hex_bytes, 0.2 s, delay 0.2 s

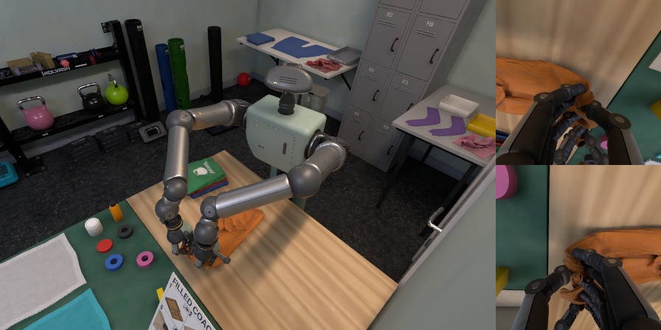R -203 955 591, 17 99 -2, 55 -8 83, 2, tips 0 -12 145, 23 0 145, 0 8 148, -23 -3 145. L -125 954 547, -9 98 16, -58 8 -81, 1, tips 0 11 145, 23 1 144, 0 -9 149, -23 3 145. Base. Camera 1824, 2 66 75, 100 -3 0

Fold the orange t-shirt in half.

7DB8B673F8848037FDFFF8008008008008008008008008008008008007E874A73C792807809FFF800800800800800800800800800800800800800800800
